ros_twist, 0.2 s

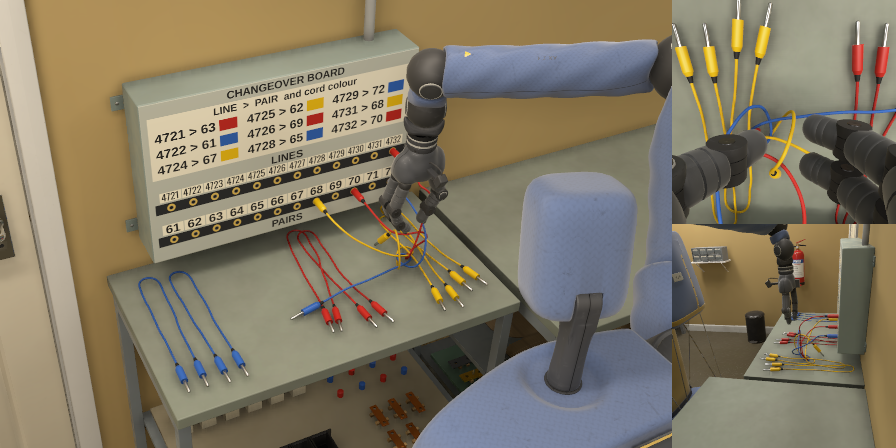R 787 -291 175, 5 -1 -100, 3 100 -1, 24, tips 0 -24 176, 15 23 178, -15 23 178. Base. Camera -484 616 1312, 69 -40 -60, -48 -88 3

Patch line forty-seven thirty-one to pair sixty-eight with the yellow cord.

twist: {linear: {x: 0.000, y: 0.002, z: -0.004}, angular: {x: 0.00, y: -0.02, z: 0.00}}
gripper: {position: 0.024}
thumb: {thumb_x: 0.000, thumb_y: 0.000, thumb_z: 0.000}
index: {index_x: 0.000, index_y: 0.000, index_z: 0.000}
middle: {middle_x: 0.000, middle_y: 0.000, middle_z: 0.000}
cmd_vel: {linear: {x: 0.000, y: 0.000}, angular: {z: 0.00}}
